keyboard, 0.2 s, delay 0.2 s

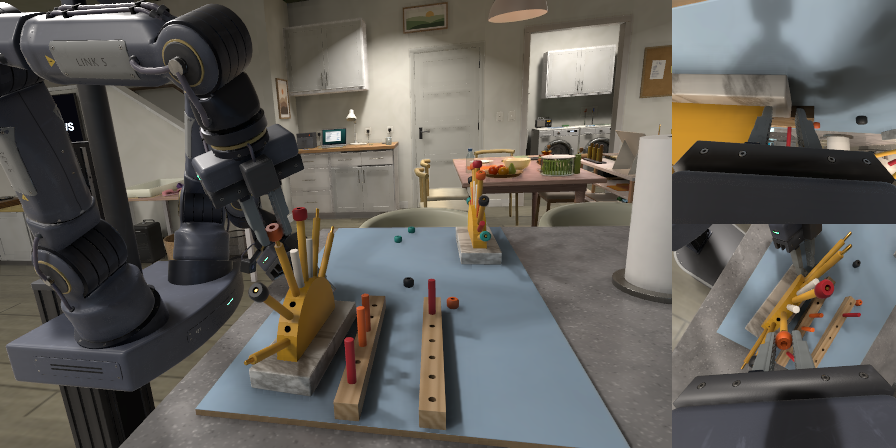R -90 132 511, 13 91 39, 87 -29 40, 21. L -46 306 702, 64 68 -35, 47 2 88, 30. Base. Camera 361, -2 25 97, 100 7 0

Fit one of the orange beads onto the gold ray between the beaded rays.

R> d1 f4 w2 x21
